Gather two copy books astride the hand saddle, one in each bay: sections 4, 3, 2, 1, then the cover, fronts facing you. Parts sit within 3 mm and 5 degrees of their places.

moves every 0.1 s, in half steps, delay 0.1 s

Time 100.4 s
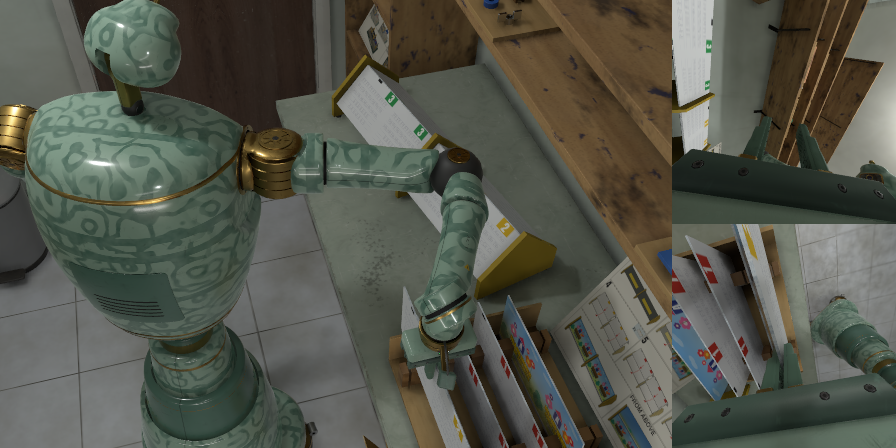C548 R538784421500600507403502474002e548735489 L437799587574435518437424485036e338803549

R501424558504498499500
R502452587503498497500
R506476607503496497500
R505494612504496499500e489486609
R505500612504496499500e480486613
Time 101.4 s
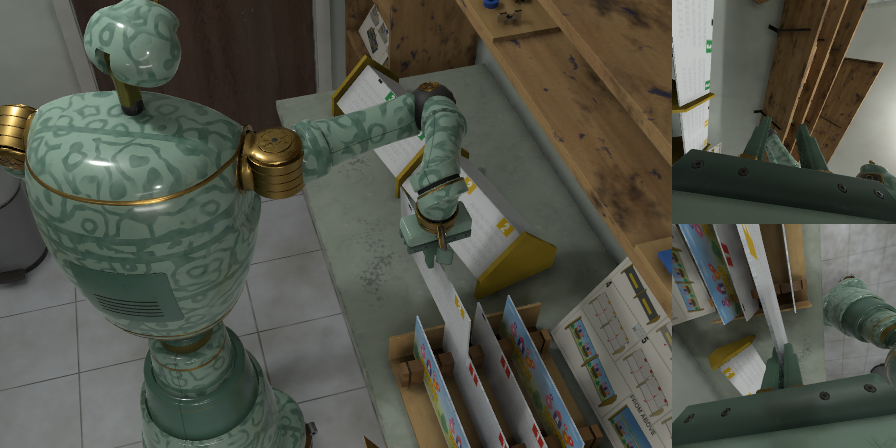C548 R540768468505599509405508470002e539732533 L437799587574435518437424485036e338803549

R505500612503496497500e417494601
R505500612503496497500e410500593
R506500614503496497500e401502586
R506500614503496497500e396506575
R505500612503496497500e396506562
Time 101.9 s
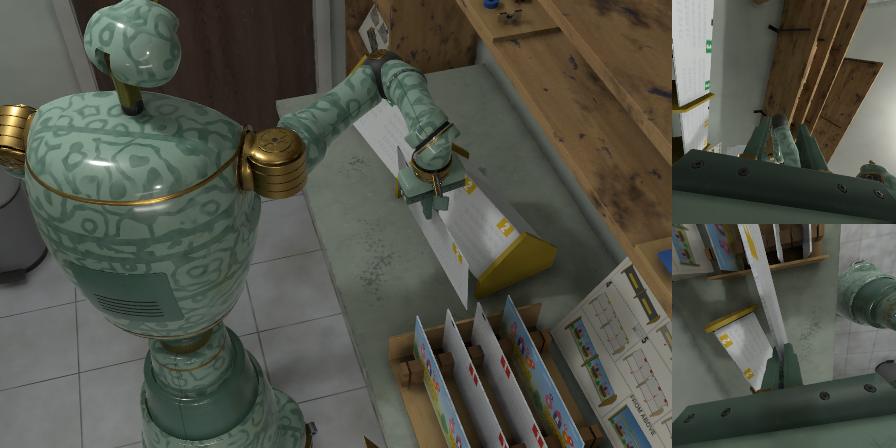C548 R541768498508599511406511467002e516733558 L437799587574435518437424485036e338803549

R505500612503496497500e398510551
R507500611503494497500e404516540
R508500613502494495500e408520529
R508500613502496495500e414524523
R505500612503496497500e428518513
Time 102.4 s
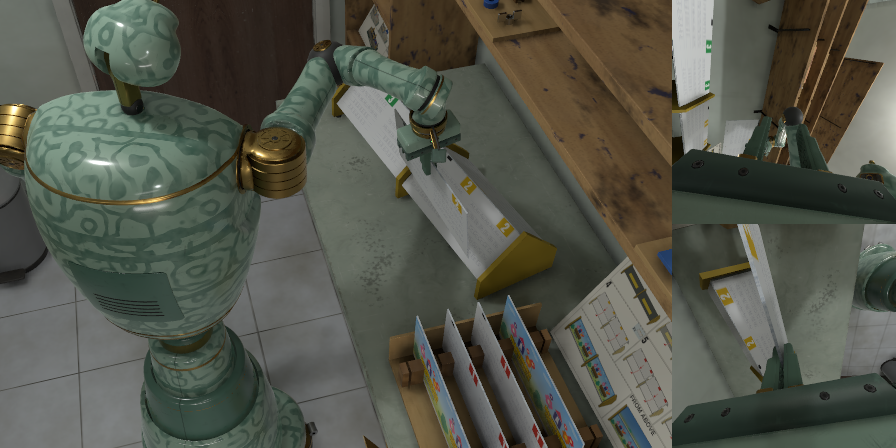C548 R542769529510599513408514463002e490737571 L437799587574435518437424485036e338803549

R505500612503496497500e439522509
R508498613502496495500
R508500613502496495500e463534499
R508500613505496496500e473526498
R508500613505496496500e485530495
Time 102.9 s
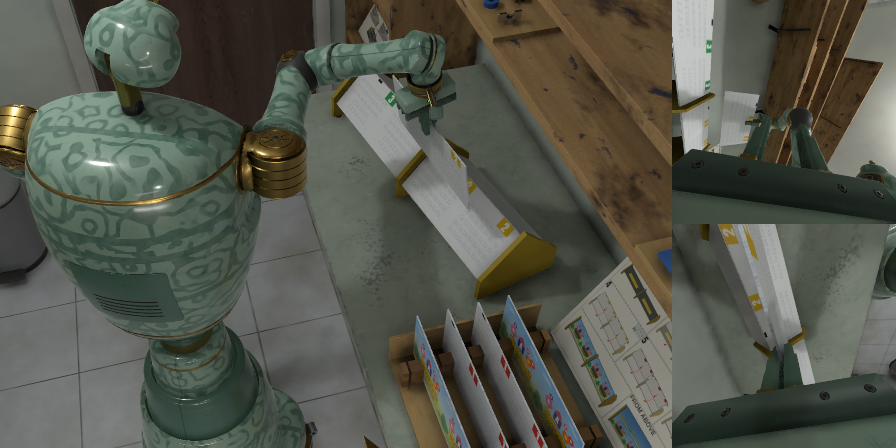C548 R543769559513598514410518460002e475745573 L437799588574435518437424485036e338803549

R507498616502496495500e491530495
R507498616502496495500e500522496
R508500613504496494500e513520495
R507500611505496496500e520514496
R506500609505496496500e528512495
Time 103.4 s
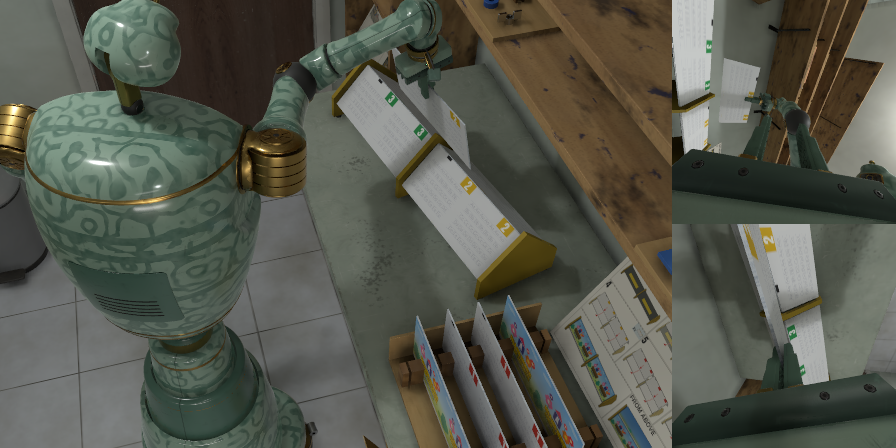C548 R545770589516597516412521457002e474751572 L437799588574435518437424485036e338803549

R506500592505496496500
R504500569503496497500
R502498538
hold
hold
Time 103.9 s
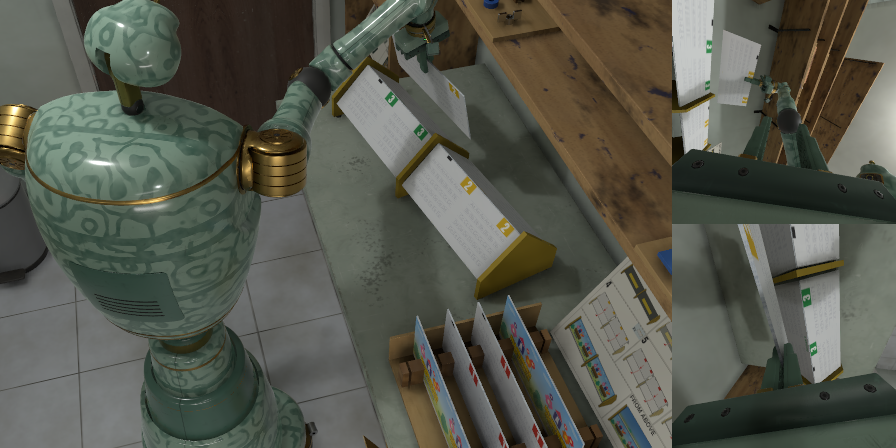C548 R545770609517597518414523455002e481753571 L437799588574435518437424485036e338803549

hold
R488500520500500500509
R476500542
R464502561
R459504570
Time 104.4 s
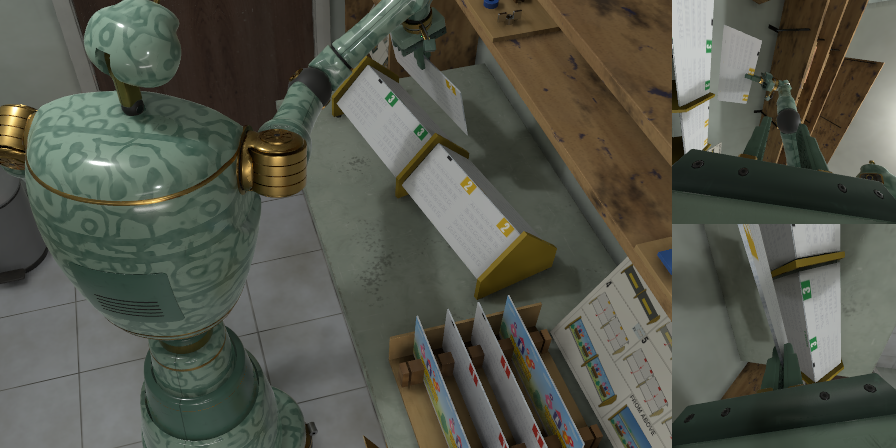C548 R543771614517597518414523455003e481753570 L437799587574435518437424485036e338803549

R463514560503500501500
R473526541
R481538518501498504500
R484544502498498507500
R484534491497500508500
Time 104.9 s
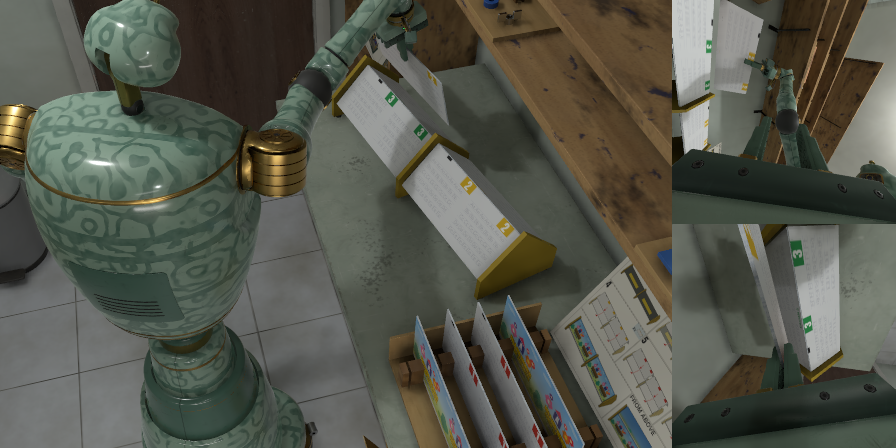C548 R534777626515597518413522455003e481755570 L437799587574435518437424485036e338803549

R479520489498500505500
R473508485499500503500
R469504482
R470504484499500503500
R473506487498500505500
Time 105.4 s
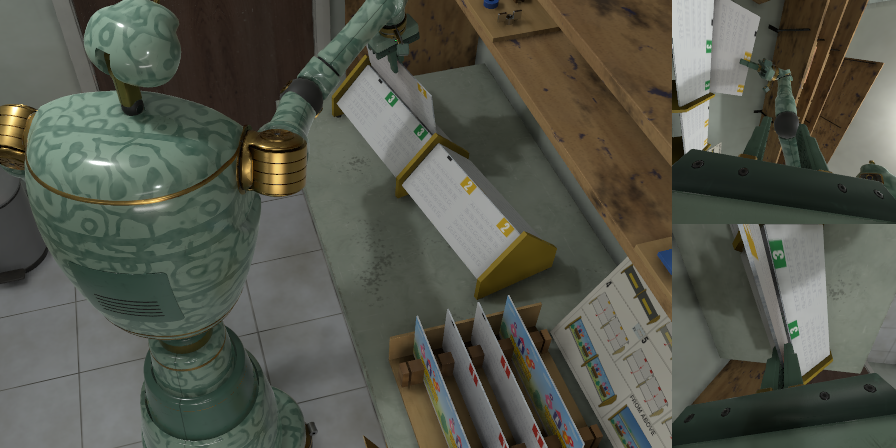C548 R528782623512598517413518455003e476760569 L437799587574435518437424485036e338803549

R480510488494500511509
R489514494491500514509
R505520502488500520509
R519528510489500521509
R525528514493500516509
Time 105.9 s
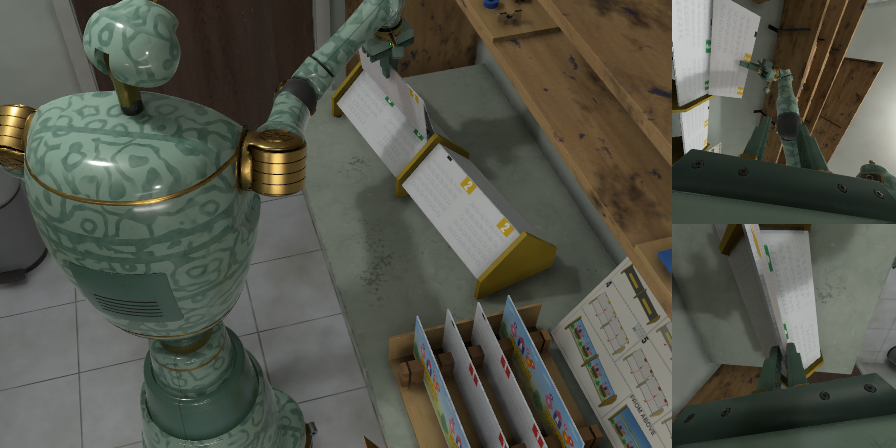C548 R525784622506599513412511454010e475759570 L437799587574435518437424485036e338803549

R525530514498500507509
R521540511501500502509
R516554509499500503509
R510564505498500505509
R510568503497500503509
